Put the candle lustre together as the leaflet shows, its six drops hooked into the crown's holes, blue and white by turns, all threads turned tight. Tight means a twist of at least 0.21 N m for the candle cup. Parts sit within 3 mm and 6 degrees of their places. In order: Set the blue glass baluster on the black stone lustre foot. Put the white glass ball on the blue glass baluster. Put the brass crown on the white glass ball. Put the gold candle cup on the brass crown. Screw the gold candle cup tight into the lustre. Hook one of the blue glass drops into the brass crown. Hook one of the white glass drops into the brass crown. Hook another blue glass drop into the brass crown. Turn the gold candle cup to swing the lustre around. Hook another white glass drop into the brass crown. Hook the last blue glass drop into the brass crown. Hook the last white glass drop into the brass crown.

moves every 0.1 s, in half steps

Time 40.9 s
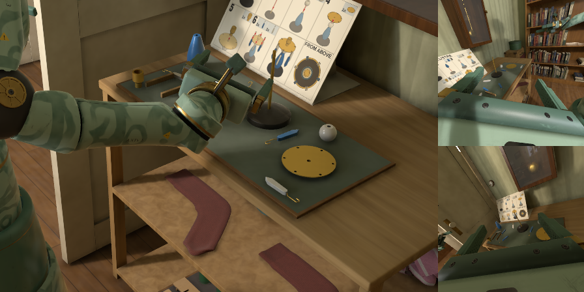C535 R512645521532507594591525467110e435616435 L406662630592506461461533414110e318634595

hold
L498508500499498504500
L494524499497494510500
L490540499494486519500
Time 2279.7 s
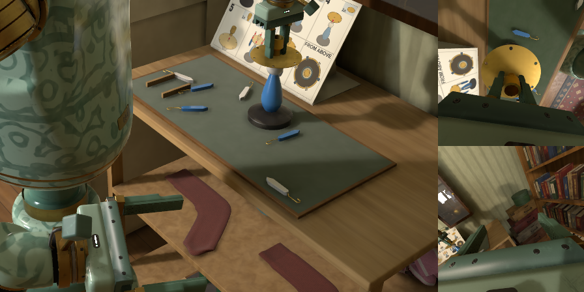C535 R498645409595507531529525408110e376632409 L537689621500600499420500440029e492581642

hold
L500500500
hold
L500500502500500498460
L500500502500500498460
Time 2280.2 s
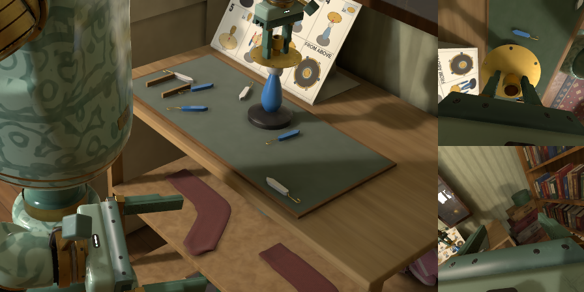C535 R498645409595507531529525408110e376632409 L537689621500600499420500440033e491581642

L500500500498500500467
hold
L500500500500500500500
hold
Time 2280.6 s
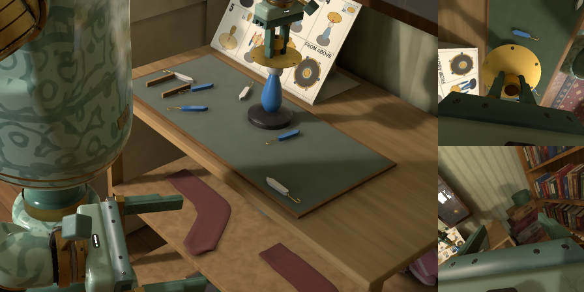C535 R498645409595507531529525408110e376632409 L537689621500600499420500440029e491581642

hold
hold
L500502500
hold
hold
L500502500500500500515
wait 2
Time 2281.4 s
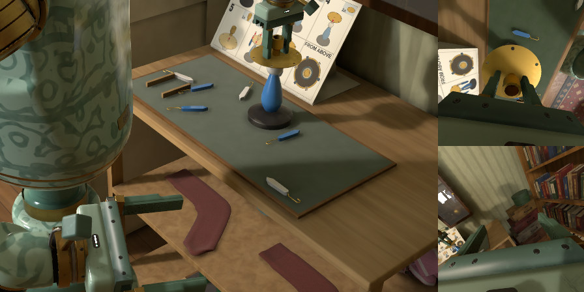C535 R498645409595507531529525408110e376632409 L537689621500600499420500440044e491581642

L498500500
L498500500500500500460
L500500500500500500460
L500500500500500500468
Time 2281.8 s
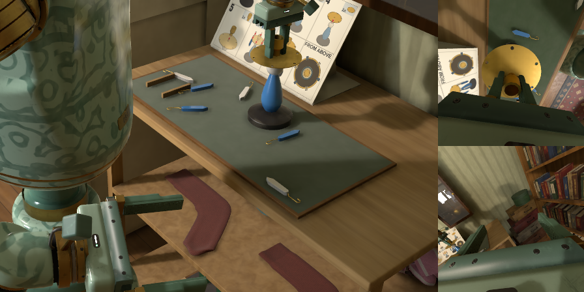C535 R498645409595507531529525408110e376632409 L537689621500600499420500440029e491581642

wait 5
L500502500
hold
hold
L500502500500500500515
hold
L500500500
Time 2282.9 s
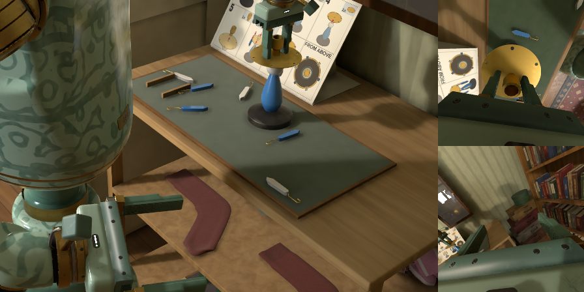C535 R498645409595507531529525408110e376632409 L537689621500600499420500440044e492581642

hold
hold
L500500500500500500460
L500500500500500500460
L500500500500500500460
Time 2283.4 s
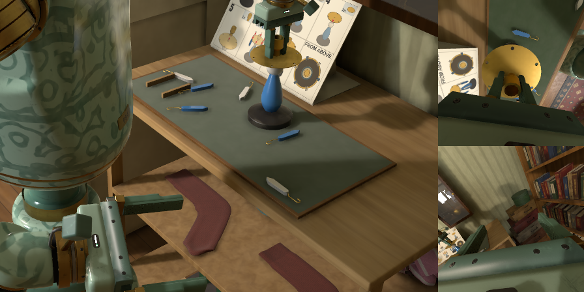C535 R498645409595507531529525408110e376632409 L537689621500600499420500440029e492581642

L498500500500500500490
L498500500500500500490
L500500500500500500490
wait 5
L498502500
hold
hold
L500502500500500500515
Le497508504
hold
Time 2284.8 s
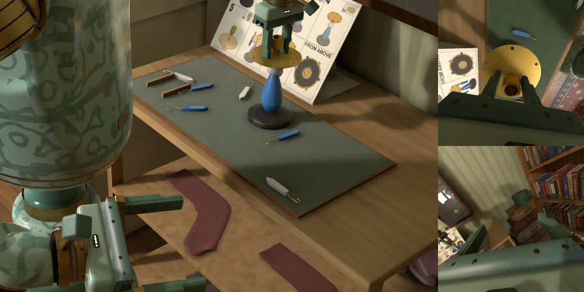C535 R498645409595507531529525408110e376632409 L537689621500600499420500440044e491582642

L498500502
hold
hold
hold
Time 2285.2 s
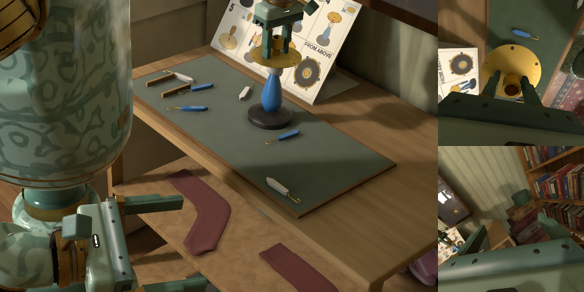C535 R498645409595507531529525408110e376632409 L537689621500600499420500440044e491582643

L500500500500500500460
L500500500500500500460
L500500500500500500471
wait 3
L500502500
hold
hold
L500502500500500500515
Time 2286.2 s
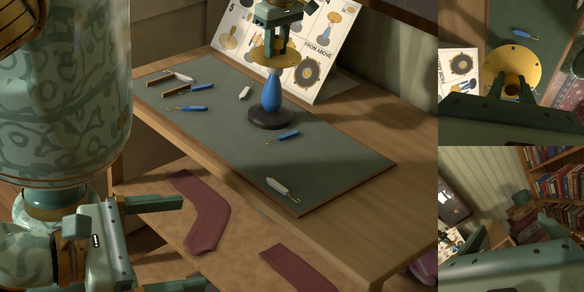C535 R498645409595507531529525408110e376632409 L537689622500600499420500440029e491582643

hold
hold
hold
L500500500498500500460
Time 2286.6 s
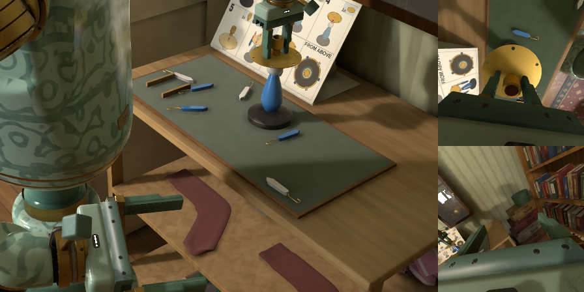C535 R498645409595507531529525408110e376632409 L537689621500600499420500440044e491582643

L500500500498500500460
L498500500500500500468
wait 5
L500502500
hold
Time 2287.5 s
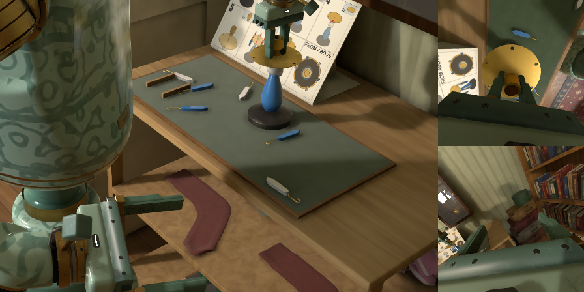C535 R498645409595507531529525408110e376632409 L537689621500600499420500440029e491582643

hold
L500502500500500500515
hold
hold
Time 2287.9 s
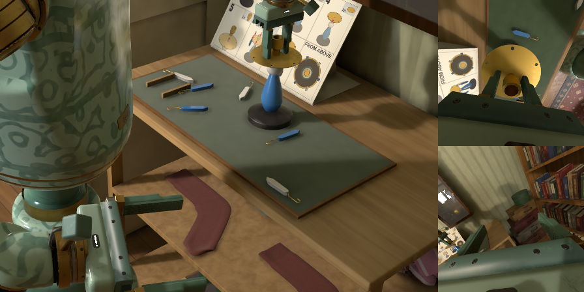C535 R498645409595507531529525408110e376632409 L537689621500600499420500440044e491582643

L498500502
L498500502500500500460
L500500500500500500460
L500500498500500500467
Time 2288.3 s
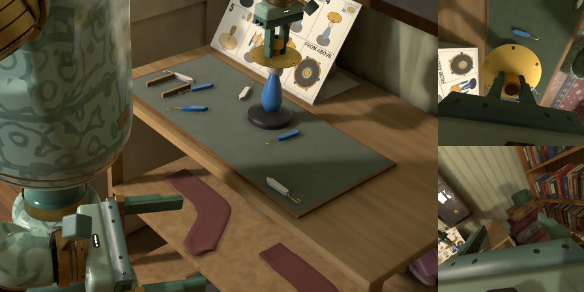C535 R498645409595507531529525408110e376632409 L537689622500600499420500440029e491582643

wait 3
L500502500
hold
hold
L500502500500500500515
hold
L500500500
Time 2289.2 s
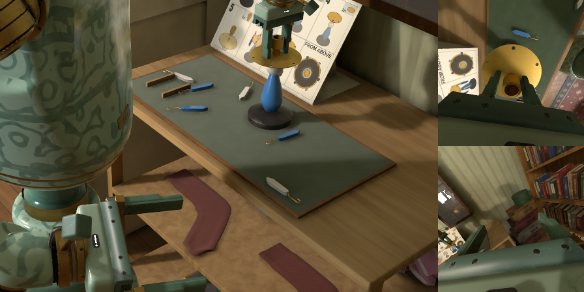C535 R498645409595507531529525408110e376632409 L537689621500600499420500440044e491582643

L500500500
L500500500500500500460
L500500500500500500460
L500500500500500500465
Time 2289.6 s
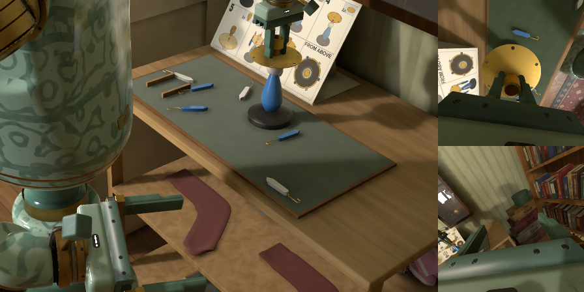C535 R498645409595507531529525408110e376632409 L537689621500600499420500440029e491582643

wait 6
L500502500
hold
hold
L500502500500500500515
hold
hold
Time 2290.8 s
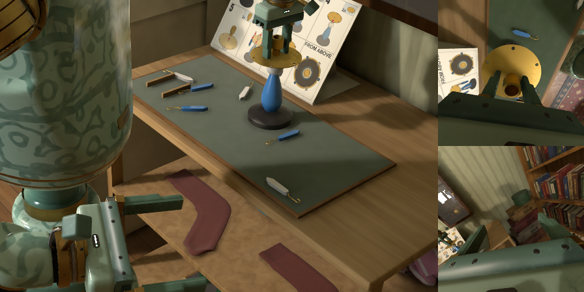C535 R498645409595507531529525408110e376632409 L537689621500600499420500440044e491582643

L498500500
L498500500500500500460
L500500500500500500460
L500500500500500500471
hold
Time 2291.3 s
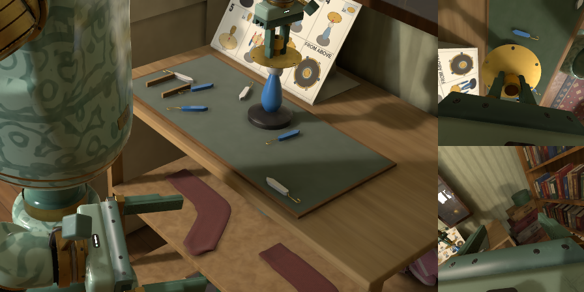C535 R498645409595507531529525408110e376632409 L537689621500600499420500440029e491582643

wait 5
L500502500
hold
hold
L500502500500500500515
hold
hold
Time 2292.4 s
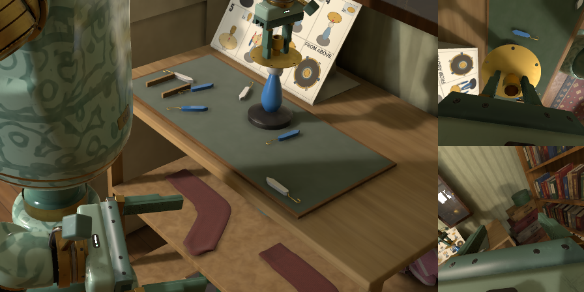C535 R498645409595507531529525408110e376632409 L537689621500600499420500440044e491582643

hold
L500500500500500500460
L500500500500500500460
L498500500498500500468
hold
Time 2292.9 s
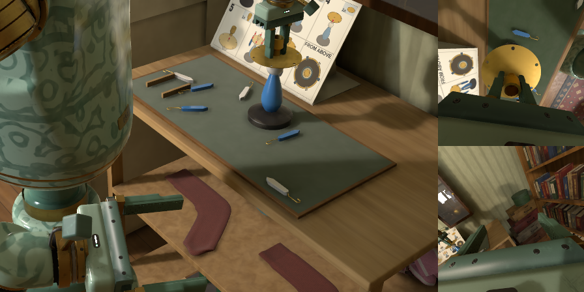C535 R498645409595507531529525408110e376632409 L537689621500600499420500440029e491582643

L498500500500500500500
hold
hold
L500502500
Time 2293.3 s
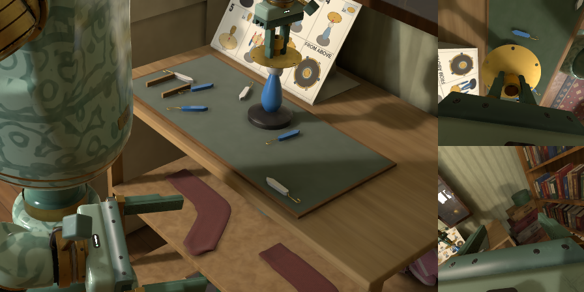C535 R498645409595507531529525408110e376632409 L537689621500600499420500440029e491582643

hold
hold
hold
L498502500500500500515
hold
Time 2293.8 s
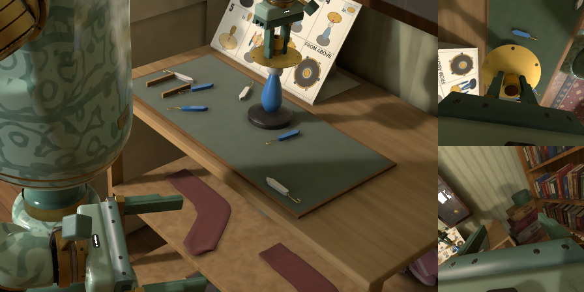C535 R498645409595507531529525408110e376632409 L537689621500600499420500440043e491582643

hold
L500500502
L500500502500500500460
L500500502500500500460
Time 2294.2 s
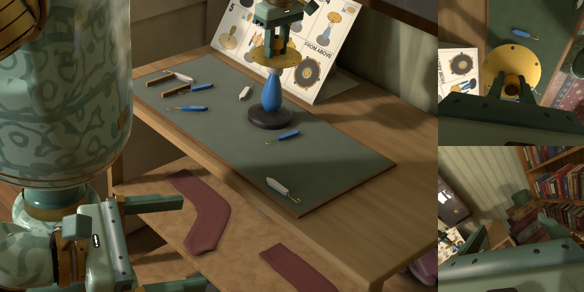C535 R498645409595507531529525408110e376632409 L537689622500600499420500440029e491582643

L500500500500500500471
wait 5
L500502500
hold
hold
L500502500500500500515
hold
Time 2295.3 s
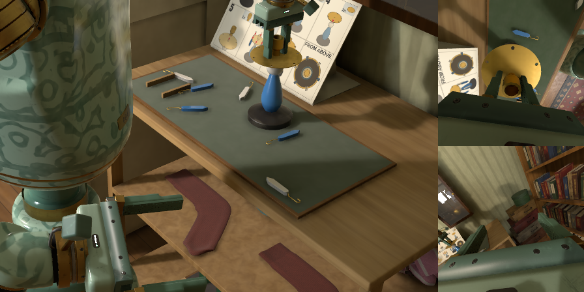C535 R498645409595507531529525408110e376632409 L537689621500600499420500440044e491582643

hold
hold
L500500500498500500460
L500500500498500500460
L498500500500500500464
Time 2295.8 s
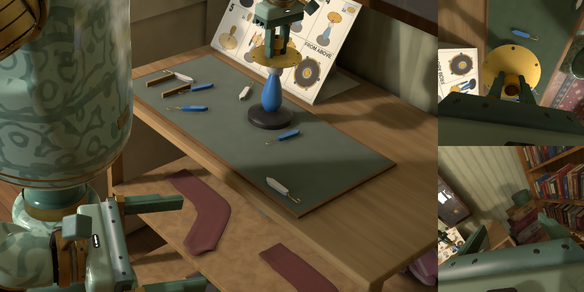C535 R498645409595507531529525408110e376632409 L537689621500600499420499440029e491582643

hold
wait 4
L500502500
hold
hold
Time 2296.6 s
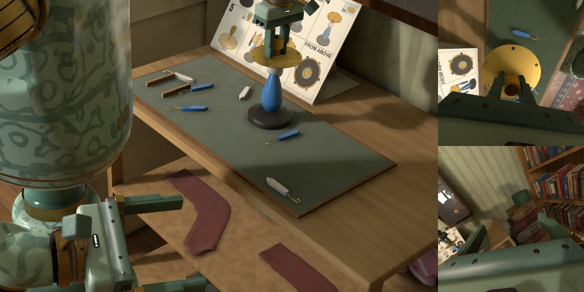C535 R498645409595507531529525408110e376632409 L537689621500600499420499440029e491582643

L500502500500500500515
hold
hold
hold
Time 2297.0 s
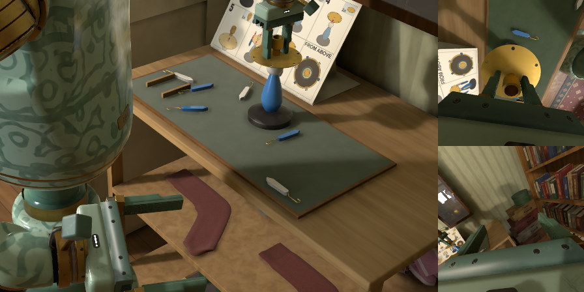C535 R498645409595507531529525408110e376632409 L537689621500600499420499440044e491582643

L500500502500500500460
L500500502500500500460
L500500500500500498471
hold
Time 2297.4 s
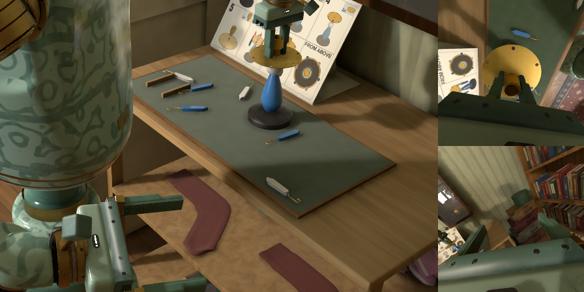C535 R498645409595507531529525408110e376632409 L537689621500600499420500440029e491582643

hold
L500500500500500500500
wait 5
L500502500
hold
hold
L498502500500500500515
hold
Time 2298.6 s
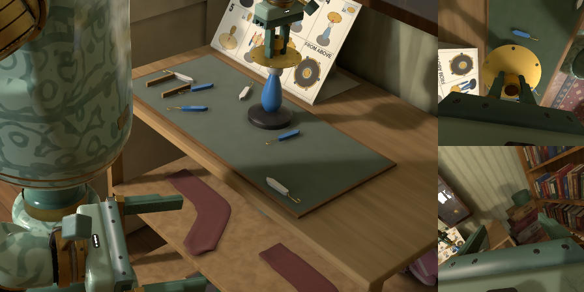C535 R498645409595507531529525408110e376632409 L537689621500600499420500440040e491582643

hold
L500500502
L500500502500500500460
L500500500500500500460
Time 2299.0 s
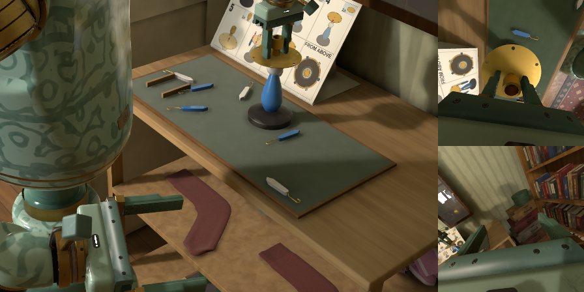C535 R498645409595507531529525408110e376632409 L537689622500600499420500440044e491582643

L500500500500500500460
L500500500500500500490
L500500500500500500490
L500500500500500500490
hold
hold
L500502500
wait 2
L500502500500500500515
hold
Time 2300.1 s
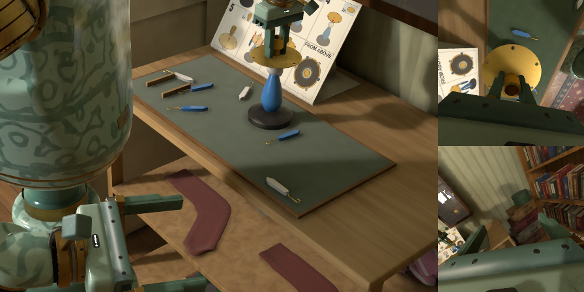C535 R498645409595507531529525408110e376632409 L537689621500600499420500440031e491582643

hold
hold
L498500500500500500460
L500500500500500500460
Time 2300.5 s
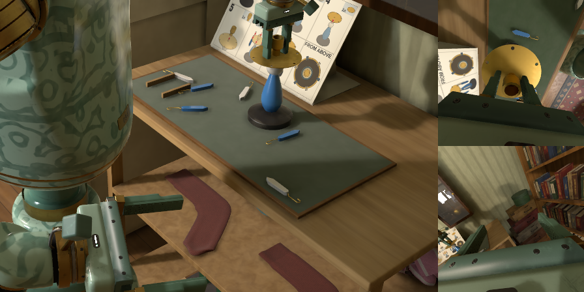C535 R498645409595507531529525408110e376632409 L537689621500600499420500440029e491582643

L500500500500500500460
L500500500500500500490
L500500500500500500490
L500500500500500500490
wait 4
L500502500
hold
hold
L500502500500500500515
hold
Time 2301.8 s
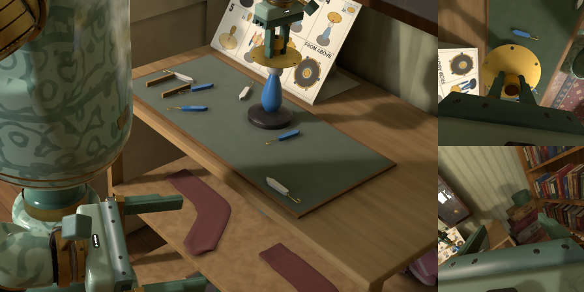C535 R498645409595507531529525408110e376632409 L537689621500600499420500440031e491582643

hold
hold
L500500500500500500460
L500500500500500500460
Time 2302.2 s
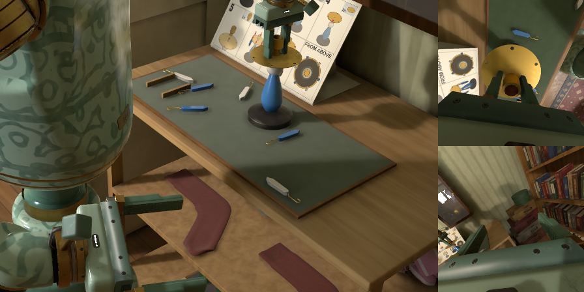C535 R498645409595507531529525408110e376632409 L537689621500600499420500440029e491582642

L500500500500500500465
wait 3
L500502500
hold
hold
L500502500500500500515
hold
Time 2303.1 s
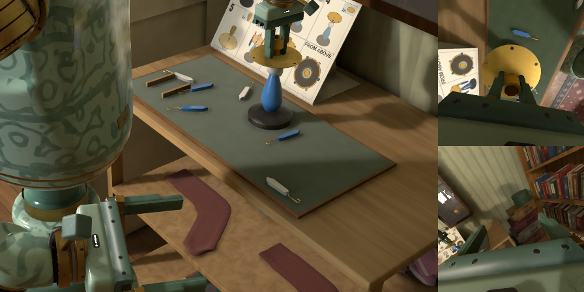C535 R498645409595507531529525408110e376632409 L537689621500600499420500440040e491582642

hold
hold
L498500500498500500460
L498500500498500500460
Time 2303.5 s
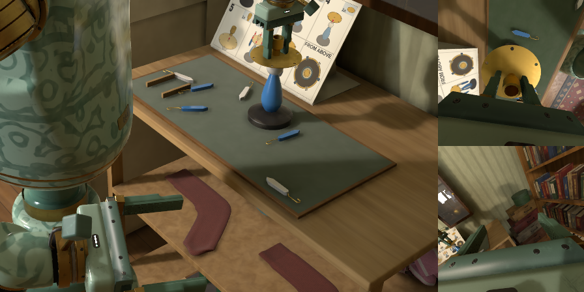C535 R498645409595507531529525408110e376632409 L537689621500600499420499440029e491582643

L498502502500500500471
hold
hold
hold
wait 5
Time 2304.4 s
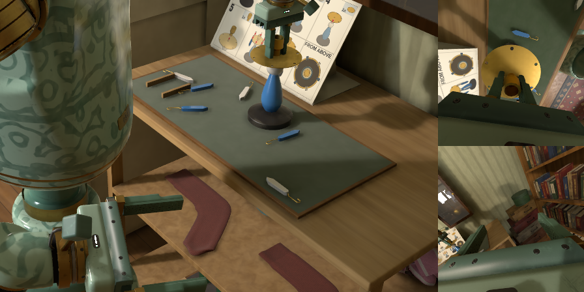C535 R498645409595507531529525408110e376632409 L537689621500600499420499440029e491582643

L498502502500500500515
hold
hold
L500500500
L500500500500500500460
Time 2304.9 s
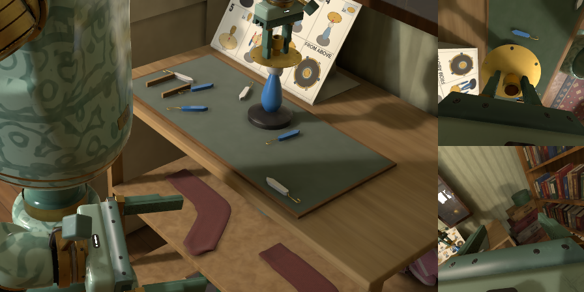C535 R498645409595507531529525408110e376632409 L537689621500600499420499440044e491582643

L500500500500500500460
L500500500500500500460
L500502500500500500490
L500502500500500500490
L500500500500500500490
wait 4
L500502500
hold
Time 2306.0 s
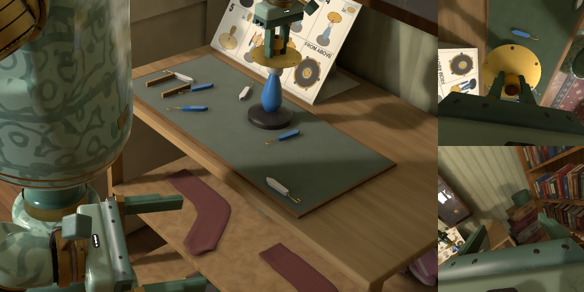C535 R498645409595507531529525408110e376632409 L537689621500600499420499440029e491582643

hold
L500502500500500500515
hold
L500500500
hold
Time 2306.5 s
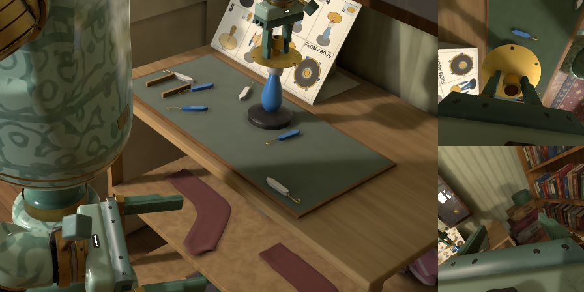C535 R498645409595507531529525408110e376632409 L537689621500600499420499440044e491582643

L500500500500500500460
L500500500500500500460
L498500500500500500464
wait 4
L500502500
hold
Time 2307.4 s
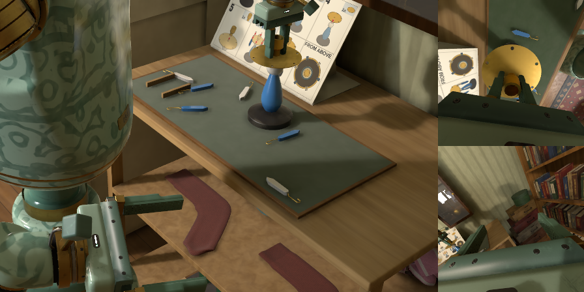C535 R498645409595507531529525408110e376632409 L537689621500600499420500440029e491582643

hold
hold
L498502500500500500515
hold
L500500500
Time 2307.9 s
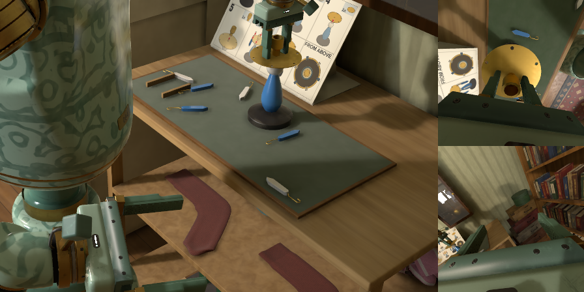C535 R498645409595507531529525408110e376632409 L537689621500600499420500440044e491582643

hold
L500500500500500500460
L500500500500500500460
L500500500500500500465
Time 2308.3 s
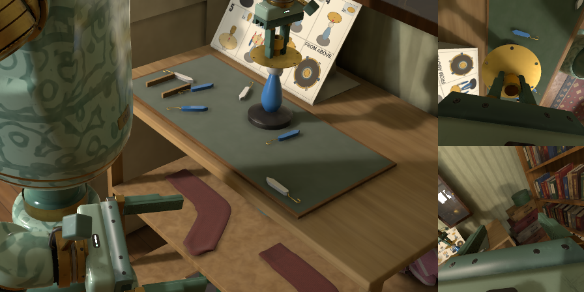C535 R498645409595507531529525408110e376632409 L537689621500600499420500440029e491582642

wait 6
L500502500
hold
hold
hold
L500502500500500500515
hold
L500500500
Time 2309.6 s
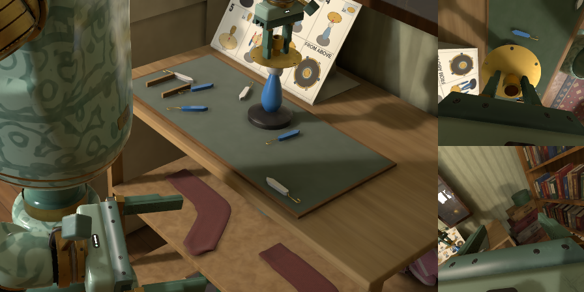C535 R498645409595507531529525408110e376632409 L537689621500600499420500440044e491582642

hold
L498500502500500500460
L498500500500500500460
L500500500500500498471
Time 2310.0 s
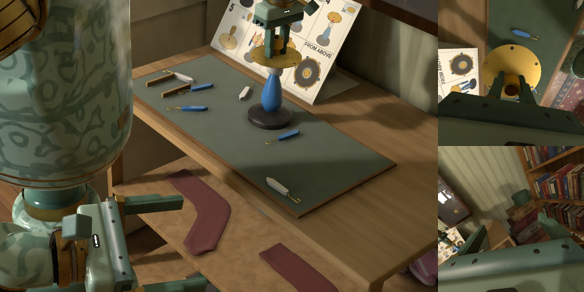C535 R498645409595507531529525408110e376632409 L537689621500600499420500440029e491582642

hold
hold
L500500500500500500500
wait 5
L500502500
hold
hold
L500502500500500500515
